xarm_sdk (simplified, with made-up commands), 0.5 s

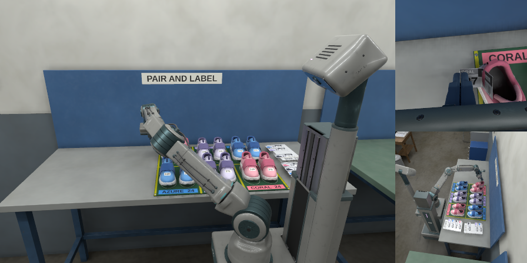R 425 -624 79, 1 -50 -87, -100 0 -1, 0. Base. Camera 304 646 585, -9 -94 -34, -100 9 1
arm.set_servo_cartesian([425.2, -624.0, 78.8, -179.5, -30.0, -90.1])
arm.set_gripper_position(0)
base.move(0.0, 0.0, 0.0)

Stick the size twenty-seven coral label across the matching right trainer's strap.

arm.set_servo_cartesian([394.8, -632.6, 75.9, -179.6, -30.1, -90.0])
